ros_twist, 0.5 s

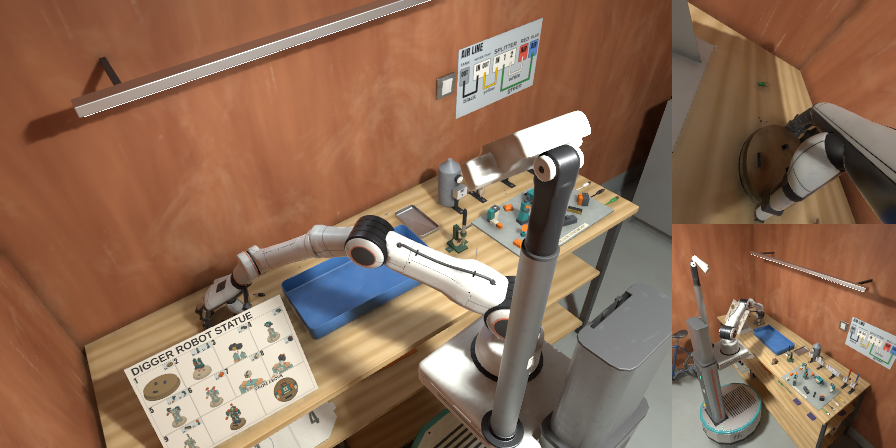R 744 478 25, 7 -4 -100, 60 80 1, 136, tips 24 -15 176, 29 148 177, 5 146 178, -18 138 173, -39 138 150. Base. Camera -339 650 1251, 66 -37 -65, -58 -81 -12

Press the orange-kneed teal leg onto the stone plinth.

twist: {linear: {x: 0.005, y: -0.008, z: 0.000}, angular: {x: 0.01, y: 0.00, z: 0.34}}
gripper: {position: 0.126}
thumb: {thumb_x: -0.009, thumb_y: 0.001, thumb_z: -0.002}
index: {index_x: 0.000, index_y: 0.000, index_z: 0.000}
middle: {middle_x: 0.002, middle_y: -0.001, middle_z: 0.000}
ring: {ring_x: 0.000, ring_y: 0.000, ring_z: 0.000}
little: {little_x: 0.000, little_y: 0.000, little_z: 0.000}
cmd_vel: {linear: {x: 0.000, y: 0.000}, angular: {z: 0.000}}
